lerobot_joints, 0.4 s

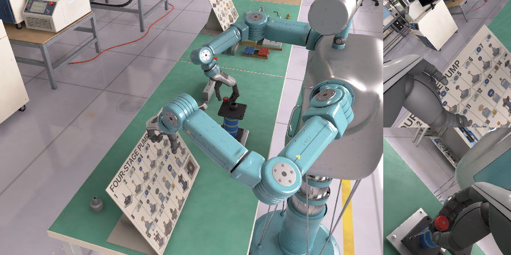R joints 98 13 -105 73 125 -102 -131, 422 -96 989, 0 1 -100, -99 -17 0, 30, tips 15 25 124, 24 69 125, 7 69 125. L joints 64 70 -37 96 88 -76 2, 506 386 1108, -5 -13 -99, -94 34 0, 44, tips 15 -6 124, 15 -87 125, 6 -44 74. Torso joints 337. Base. Camera 191 1106 1783, 24 -75 -62, -95 -30 0
{"right_j1.pos": 98.3, "right_j2.pos": 13.2, "right_j3.pos": -104.5, "right_j4.pos": 72.9, "right_j5.pos": 124.5, "right_j6.pos": -102.0, "right_j7.pos": -131.2, "right_grip.pos": 31, "right_thumb_x.pos": 15.0, "right_thumb_y.pos": 24.6, "right_thumb_z.pos": 123.8, "right_index_x.pos": 24.1, "right_index_y.pos": 69.0, "right_index_z.pos": 125.4, "right_middle_x.pos": 6.7, "right_middle_y.pos": 69.3, "right_middle_z.pos": 125.1, "left_j1.pos": 64.1, "left_j2.pos": 70.0, "left_j3.pos": -37.0, "left_j4.pos": 95.8, "left_j5.pos": 88.4, "left_j6.pos": -76.4, "left_j7.pos": 2.3, "left_grip.pos": 46, "left_thumb_x.pos": 14.8, "left_thumb_y.pos": -6.1, "left_thumb_z.pos": 124.4, "left_index_x.pos": 14.7, "left_index_y.pos": -87.3, "left_index_z.pos": 125.5, "left_middle_x.pos": 6.4, "left_middle_y.pos": -43.6, "left_middle_z.pos": 74.1, "t1.pos": 337.2, "forward.pos": 0.0, "left.pos": 0.0, "turn_left.pos": 0.0}

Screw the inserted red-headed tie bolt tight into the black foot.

{"right_j1.pos": 98.5, "right_j2.pos": 13.2, "right_j3.pos": -104.7, "right_j4.pos": 73.0, "right_j5.pos": 124.4, "right_j6.pos": -101.8, "right_j7.pos": -130.8, "right_grip.pos": 22, "right_thumb_x.pos": 15.0, "right_thumb_y.pos": 28.6, "right_thumb_z.pos": 123.9, "right_index_x.pos": 24.1, "right_index_y.pos": 64.0, "right_index_z.pos": 125.4, "right_middle_x.pos": 6.7, "right_middle_y.pos": 64.3, "right_middle_z.pos": 125.1, "left_j1.pos": 64.0, "left_j2.pos": 70.1, "left_j3.pos": -37.0, "left_j4.pos": 95.8, "left_j5.pos": 88.4, "left_j6.pos": -76.4, "left_j7.pos": 2.3, "left_grip.pos": 46, "left_thumb_x.pos": 14.8, "left_thumb_y.pos": -6.2, "left_thumb_z.pos": 124.4, "left_index_x.pos": 14.7, "left_index_y.pos": -87.5, "left_index_z.pos": 125.5, "left_middle_x.pos": 6.4, "left_middle_y.pos": -43.4, "left_middle_z.pos": 73.7, "t1.pos": 337.2, "forward.pos": 0.1, "left.pos": 0.0, "turn_left.pos": 0.0}
